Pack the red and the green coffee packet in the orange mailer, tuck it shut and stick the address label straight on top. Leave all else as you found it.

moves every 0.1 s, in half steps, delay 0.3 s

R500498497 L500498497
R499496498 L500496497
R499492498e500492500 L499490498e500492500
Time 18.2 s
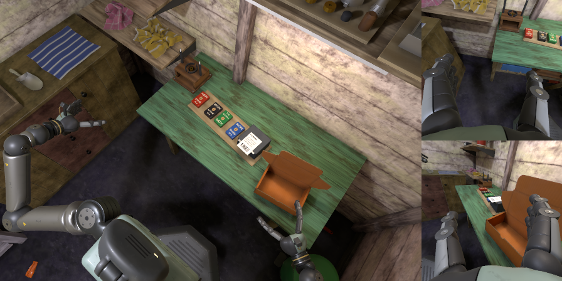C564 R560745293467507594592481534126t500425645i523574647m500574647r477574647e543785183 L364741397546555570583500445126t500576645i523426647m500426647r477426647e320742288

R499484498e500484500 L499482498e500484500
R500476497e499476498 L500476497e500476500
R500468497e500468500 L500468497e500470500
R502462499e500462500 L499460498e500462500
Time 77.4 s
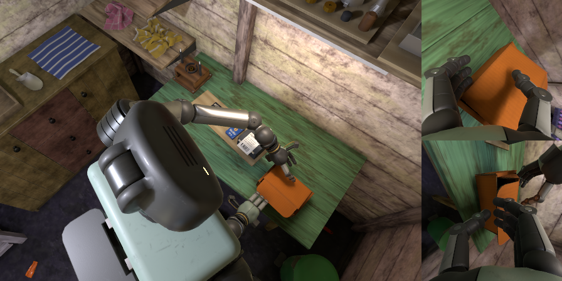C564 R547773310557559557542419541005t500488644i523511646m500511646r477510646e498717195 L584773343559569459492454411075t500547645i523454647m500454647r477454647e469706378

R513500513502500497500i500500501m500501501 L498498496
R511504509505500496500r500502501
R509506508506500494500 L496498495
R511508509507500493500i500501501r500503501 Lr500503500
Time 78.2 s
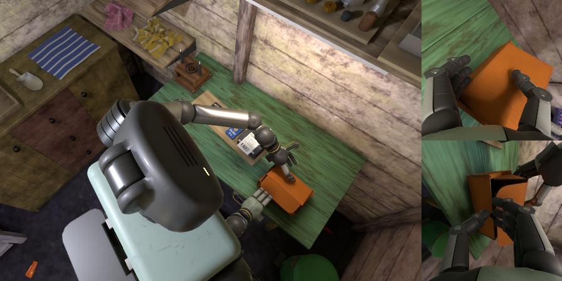C564 R553774315561552560537414536005t500487645i523510646m500510646r477510646e500719199 L584773343559569459492455411075t500547645i523454647m500454647r477451647e468706378

R515496517505500496500m500502501r500504501 Lr500506500
R514492516m500503501
R513490513 Lr500507500
R515488514
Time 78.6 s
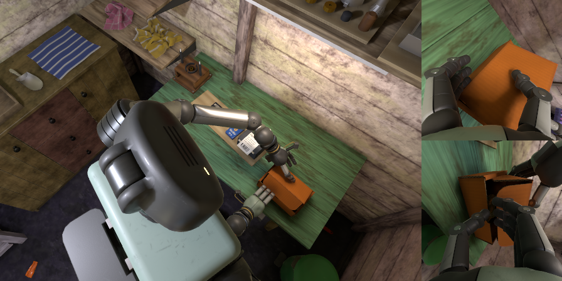C564 R556775319563546562533411533005t500487645i523510647m500511647r477511646e502721201 L584773343559569459491455411075t500547645i523454647m500454647r477451647e468706378

R515488514496498502500i500503501 Lt500501500r500507500
R513488513494498506500m500502501r500502501 Lr500508499
R511488512494500506500
R510490511494500506500
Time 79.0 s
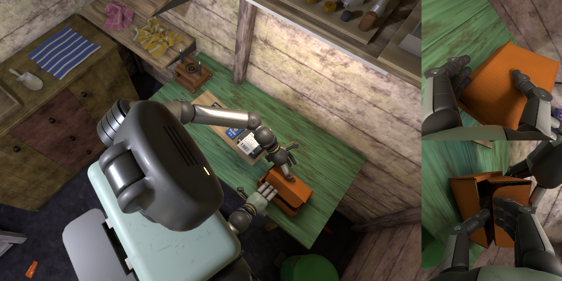C564 R559773321562547562534412534006t500487645i523511647m500511647r477512646e504722204 L584773343560569459492454411075t500547645i523454647m500454647r477452647e468706378

R509492508r500501501e514504511 Lr500507500
R507494504499500502500e513504506 Lr500507500
R503496502499500502500
Lr500507500
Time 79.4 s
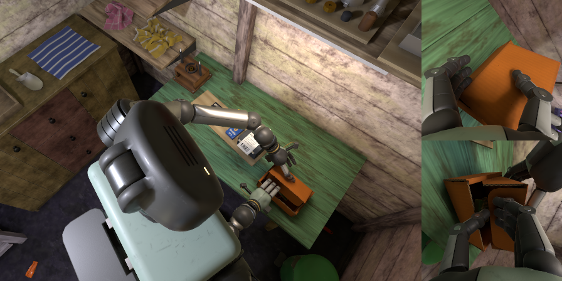C564 R561771324560552560537415537006t500487645i523511647m500511647r477512647e505722206 L584773343559569459492454412076t500548645i523454647m500454647r477454646e468706378

hold
Rr500502501 Lt500499500
R501498498t500498500i500504500m500504501r500503501
R496502495499500502500t500495500i500508500m500508501r500508501 L494500494506500494500
R492508490496500502500t500492500i500513500m500513501r500512501 L494500491512500489500
R492512490495498504500t500489500i500516500m500516500r500516500 L491502492515500488500
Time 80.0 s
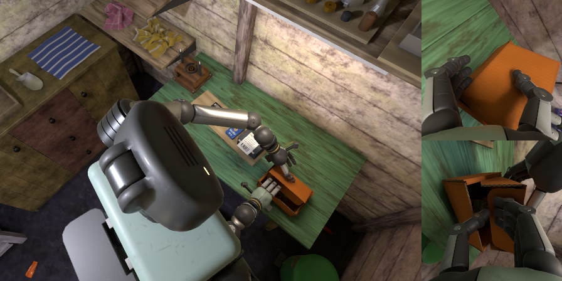C564 R562771324560553560538415538006t500487645i523511647m500511647r477511647e506723206 L584773343559569459492454412076t500548645i523454647m500454647r477454646e468706378

R492512490497498505500i500515500m500515500r500515500 L491504492514500490500
R495510492498500503500m500513500r500513500 L491504492512500489500r500505501
R494510494i500508500m500509500 L491506492512500489500r500504501
R496510495i500504500 L491508492513500491500r500503501
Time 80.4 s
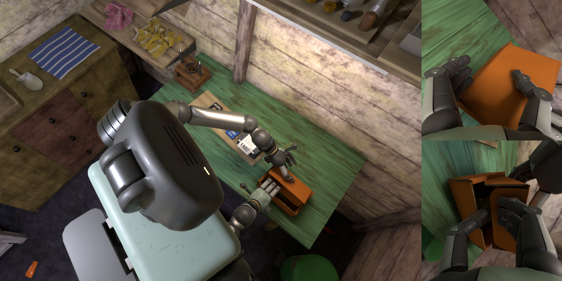C564 R560774322558556559539417540024t500480645i523522646m500521647r477521647e505722205 L583773342565567464489461408075t500548645i523454647m500454647r477456646e463708377

R496510495i500502500m500503500r500504500 L491508492513500491500r500502500
R498512496i500500501m500501500r500502500 L493508493514500490500
R496512495i500498501m500500501r500501501 L493508493515502488500r500501500
R496512495i500497501m500499501r500500501 L494508494518502488500
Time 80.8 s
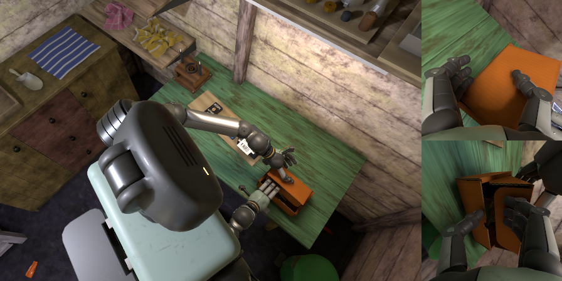C564 R559776321558557558540418541036t500475645i523530646m500529646r477528646e505722205 L583773342570564469487469406075t500547645i523454647m500454647r477457647e459710376

R494514494i500497501m500498501r500499501 L494508494518500488500r500500499
R495512492i500497501m500498501r500499501 L494508494515500488500r500499499
R494508491i500497501m500498501r500499501 L495508497514500490500r500498500
R490504489i500498500m500499500 L497508498514500490500r500497500e492504495
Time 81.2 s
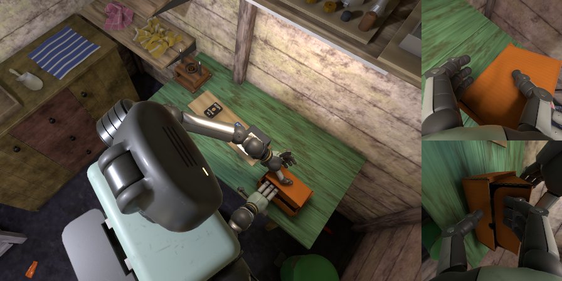C564 R558779320558557558540418541034t500475645i523527647m500527646r477527646e504722204 L582773341576560475484480403075t500548645i523454647m500454647r477457647e455711375

R487500487 L498508496515500488500r500498500e493504493
R480494480m500499500r500499500 L496510495521498482500e488508485
R472488470m500499500 L492510495523498479500
R468482465 L490508493523500479500
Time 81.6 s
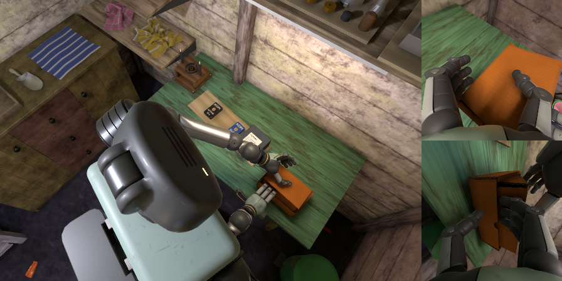C564 R556781318558557558540418541031t500475645i523523647m500524647r477524647e503721203 L582774340581555480483490402076t500548645i523454647m500454647r477455647e453712373

R468478468 L492508495522500481500
R475482477 L492514497519498486500
R485488486 L496516500513498491500
R494494494 L497512501508500495500
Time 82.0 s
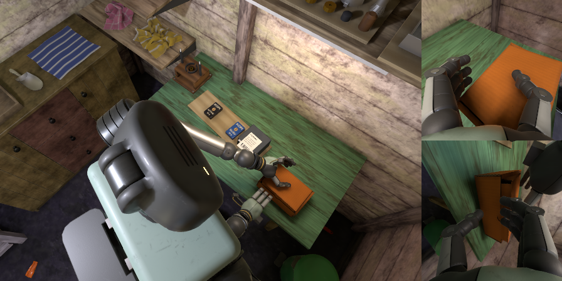C564 R550778312558557558540418541030t500475645i523523647m500523647r477523647e500718196 L581775339588545487483507402075t500547645i523454647m500454647r477454647e450715369

R497498498
hold
L499498502
L497486501
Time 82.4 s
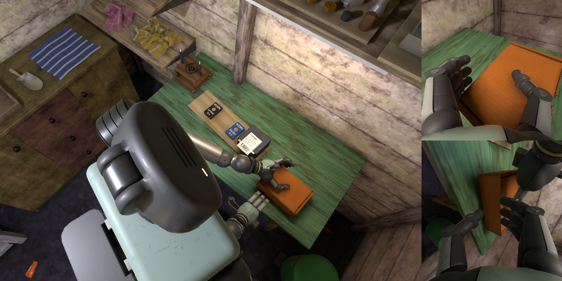C564 R547776309558557558540418541030t500475645i523523647m500523647r477523647e499717194 L581777339591541491484514402075t500547645i523454647m500454647r477454647e450716367

L497472501
L497468501500500500500
L500472500
L500482500
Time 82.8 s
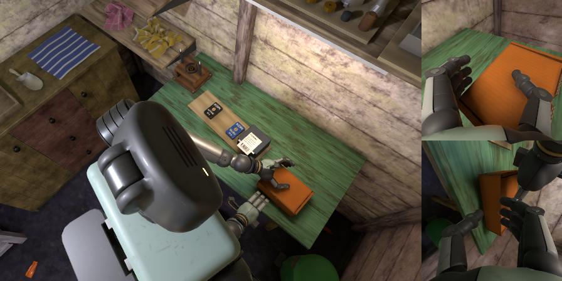C564 R547776309558557558540418541030t500475645i523523647m500523647r477523647e499717194 L581775339591541491484515402075t500547645i523454647m500454647r477454647e449715368

hold
L498496499
hold
hold
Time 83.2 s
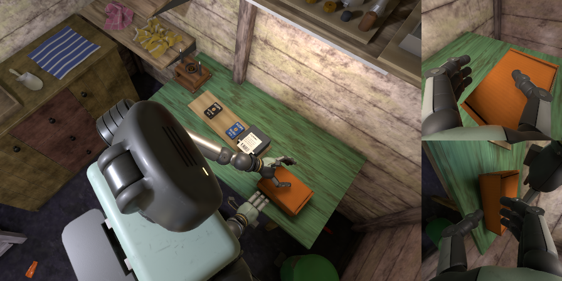C564 R547776309558557558540418541030t500475645i523523647m500523647r477523647e498717194 L581771339591541491484514402075t500547645i523454647m500454647r477454647e448715370

hold
L487494501507500500500t500497500i500503500m500503500r500503500
L472486503516500501500t500493500i500507500m500506500r500507500
L447472509531502501500t500490500i500510500m500510500r500510500e461484527
L428462513542504501500t500488500i500512500m500511500r500512500
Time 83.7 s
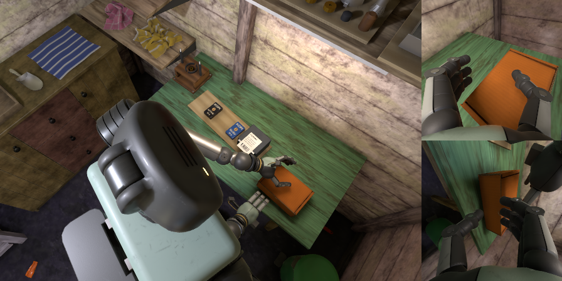C564 R547776309558557558540418541030t500475645i523523647m500523647r477523647e498717194 L580770339591541491484515403075t500547645i523454647m500454647r477454647e447714370

L416466520550504504500t500488500i500512500m500512500r500512500
L413478525553504503500t500488500i500512500m500512500r500512500
L414494533554504501500t500488500i500512500m500512500r500512500
L417512539554504501500t500488500i500512500m500512500r500512500
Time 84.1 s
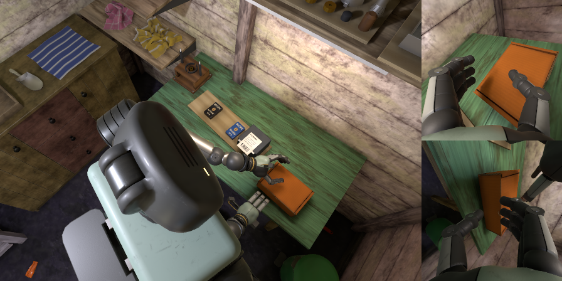C564 R547776309558557558540418541030t500475645i523523647m500523647r477523647e498717194 L568764342590543500481539410056t500538645i523465647m500464647r477465647e436710376

L419526545556504503500t500497499i500502499m500502499r500501499e459486504
L422536547554504501500t500490497i500505498m500506498r500505498e467490500
L423540550556504503500t500498500i500502500m500503500r500502500e470494495
L423540550554504501500t500496501i500503501e470498490
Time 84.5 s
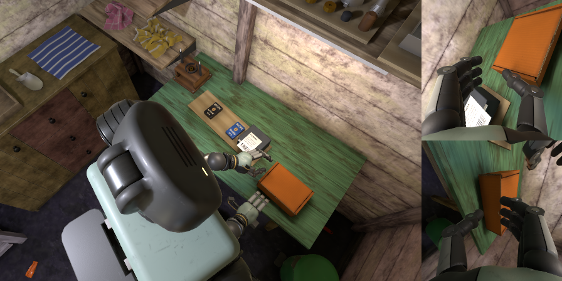C564 R547776309558557558540418541030t500475645i523523647m500523647r477523647e499717194 L549764350589542514477571433030t500525645i523478647m500478647r477478647e425706378

L426538548551502502500t500498501i500502501m500502501r500502501e477500488
L432536542547502502500t500492498i500503499m500504499r500503499
L452526531535502501500t500499500i500501500m500501500r500501500
L472514518521502501500r500501500
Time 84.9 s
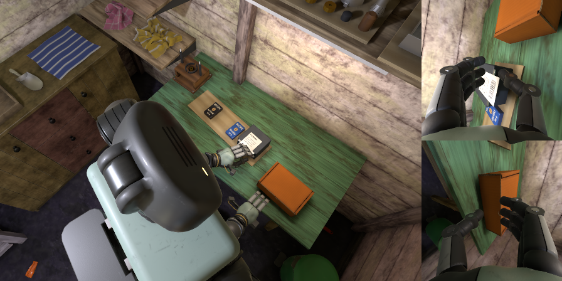C564 R547776309558557558540418541030t500475645i523523647m500523647r477523647e499717194 L532773362589535527474591468023t500521645i523480647m500481647r477480646e418705377

L487506509509500501500
L494502501504498500500
hold
L501498498500500500500
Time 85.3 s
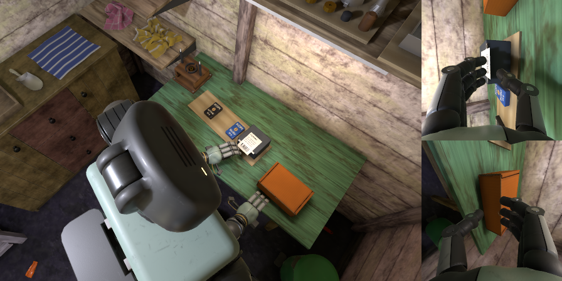C564 R547776309558557558540418541030t500475645i523523647m500523647r477523647e499717194 L523778369590529533473596489019t500519645i523481647m500482647r477482646e416705375

hold
hold
hold
hold
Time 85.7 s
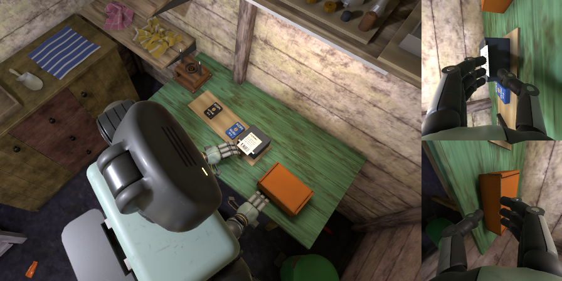C564 R547776309558557558540418541030t500475645i523523647m500523647r477523647e499717194 L523778369589529534473596490020t500520645i523481647m500482647r477482646e416706375

hold
L501500498
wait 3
L512498500
L527498503
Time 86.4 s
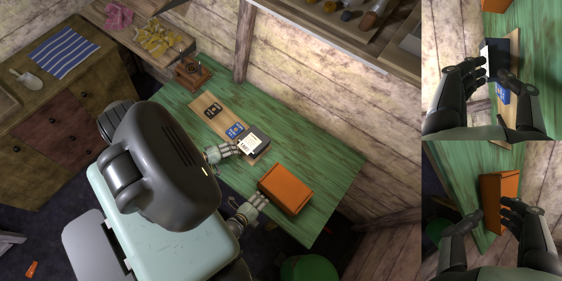C564 R547776309558557558540418541030t500475645i523523647m500523647r477523647e499717194 L523778369589529534473596490020t500520645i523481647m500482647r477482646e417706375

L540498509
L542498513
L533494512
L520492506
L511494502
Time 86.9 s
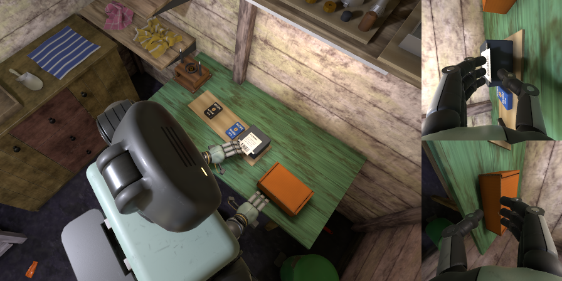C564 R547776309558557558540418541030t500475645i523523647m500523647r477523647e499717194 L529778370590529534473596490020t500520645i523481647m500482647r477482646e420707375

L503496499
hold
hold
hold
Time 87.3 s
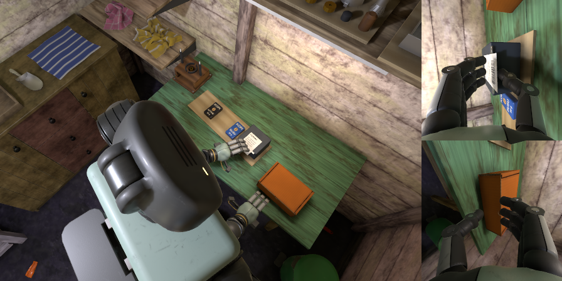C564 R547776309558557558540418541030t500475645i523523647m500523647r477523647e499717194 L534777372589529534473596490020t500520645i523481647m500482647r477482646e422707376

Lt500496501m500506498
hold
Lt500495500m500506498
Lt500495500m500506498
Lm500506498
Lm500506498
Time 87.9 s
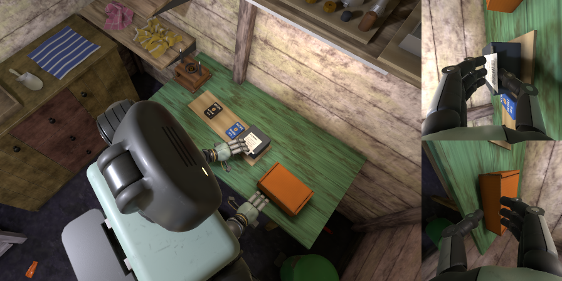C564 R547776309558557558540418541030t500475645i523523647m500523647r477523647e499717194 L534777372589529534473596490013t500517645i523481647m500486645r477482646e422707376

Lm500505498
Lm500505498
Lm500505498
Lm500504499
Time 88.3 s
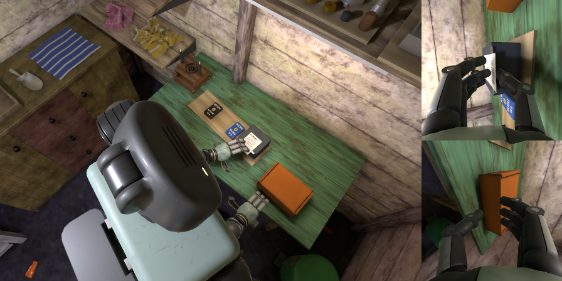C564 R547776309558557558540418541030t500475645i523523647m500523647r477523647e499717194 L533777372589529534473596490003t500513645i523481647m500493643r477482646e422707376

Lm500504499
Lt500500499m500504499
Lm500505498
Lt500499498m500505497
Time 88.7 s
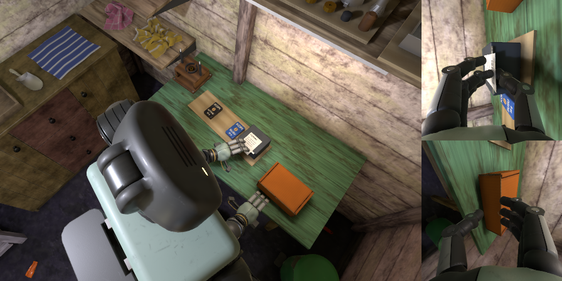C564 R547776309558557558540418541030t500475645i523523647m500523647r477523647e499717194 L533777372589529534473596490000t500513645i523481647m500497642r477482646e422707376

L499496497t500497498m500506497
L498494499t500496498
L498490499t500494498
L500484500t500493498
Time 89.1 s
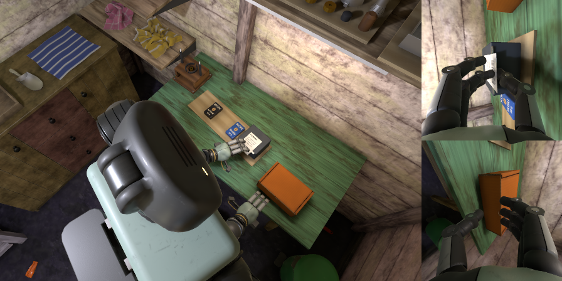C564 R547776309558557558540418541030t500475645i523523647m500523647r477523647e499717194 L534777372589529534473596490000t500515645i523481647m500499641r477482646e422707376

L500478500t500494499
L500472500t500495500
L503468502t500495500e498486518
L505462503e499484521
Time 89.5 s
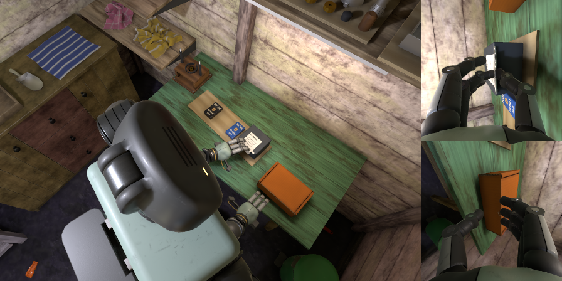C564 R547776309558557558540418541030t500475645i523523647m500523647r477523647e499717194 L534775372589529534472596490000t500513645i523481647m500499641r477482646e421706377

L505456503e494482520
L505452503
L505456503
L503466502
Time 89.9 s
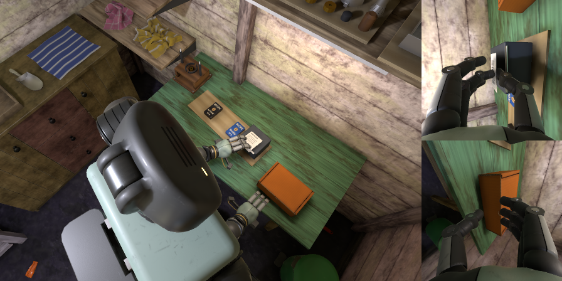C564 R547776309558557558540418541030t500475645i523523647m500523647r477523647e499717194 L535768373589529534473596490000t500512646i523481647m500499642r477482646e420702381

L502478501
hold
L499496497
hold
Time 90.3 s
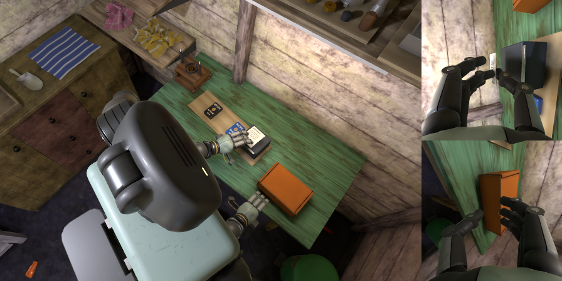C564 R547776309558557558540418541030t500475645i523523647m500523647r477523647e499717194 L536759374589529534473596490000t500512646i523481647m500499642r477482646e418699384

L499498497
R502498497500498500500t500502500i500497500m500498500r500497500
R513496487504492500500i500498500r500498500
R530494476509484501500t500507498i500496499m500496499r500496499
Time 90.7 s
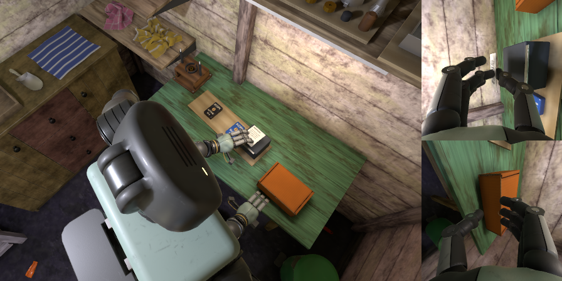C564 R547776309558557558540418541030t500475645i523523647m500523647r477523647e499717194 L536759374590529534473596490000t500512646i523481647m500499642r477482646e418699384

R554488461513470501500t500501500i500498500m500498500
R574484448518460502500t500501500e646434406 L502498494
R586482448515452507500t500508498i500495499m500495499r500495499 L509500487
R590478460508446510500t500500501i500499500m500499500r500500501 L517504473498500503500
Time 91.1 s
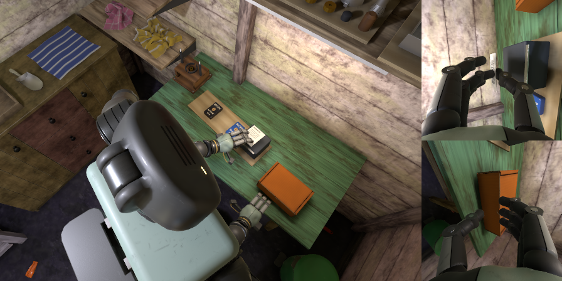C564 R551775307552555566537416541024t500478644i523520647m500521646r477521647e511713183 L536759374590529534473596490000t500512646i523481647m500499642r477482646e418699384

R588474485499446513500t500502500i500498500m500498500r500499500 L532506454495498504500
R580474513489448514500t500498501i500501500 L547508435494498506500e542544465
R568472542478456512500e600488560 L552510424495498508500e552548457
R558472566469464511500 L554510420495498508500e553548451
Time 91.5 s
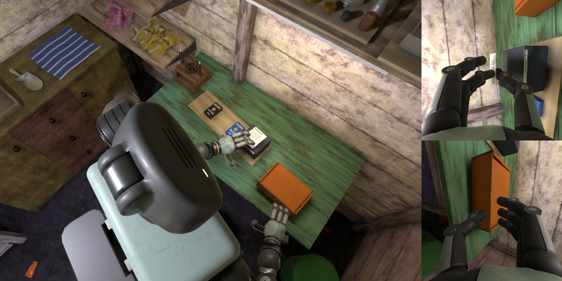C564 R569771298522551583525415545019t500481644i523518646m500518646r477518646e544696173 L539759370589531534471595489000t500512646i523481647m500499642r477482646e421703381

R542472589465474510500 L556510417493498507500e556546443
R531474606461482508500 L558510414492500509500e562544438
R522476614461488506500 L561510413492500509500e564540434
R516476615462492504500 L563510410492498509500e569538426
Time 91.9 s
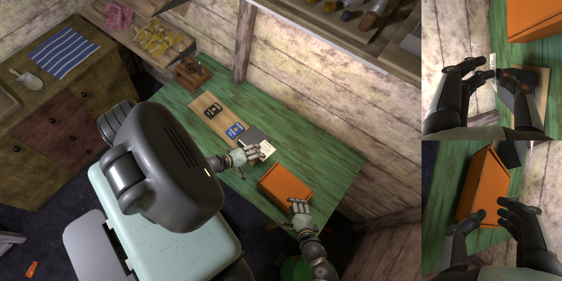C564 R583766308492566575516427566019t500480645i523518646m500518647r477518646e564696191 L551762353587537533466593484000t500512646i523481647m500499642r477482646e433714370

R510480592470494502500 L558510414493498507500e569530426
R504484560478496500500 L554510416493500507500e564520430
R500490529488498500500 L542506434494500506500e550512444
R498494511496500500500 L527502455497500505500e534506462
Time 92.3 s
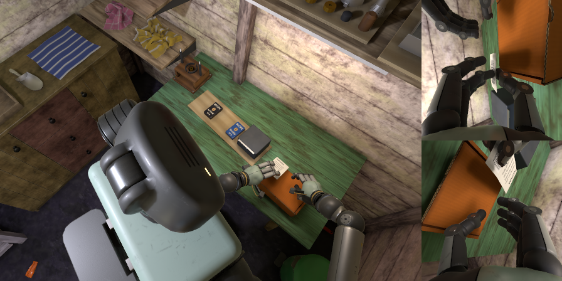C564 R588762332484583554514448584020t500480645i523518646m500518647r477518646e578696226 L565765334584545532461589478000t500512646i523481647m500499642r477482646e448722354

L512502477e519502481
L504500491
hold
L497498501
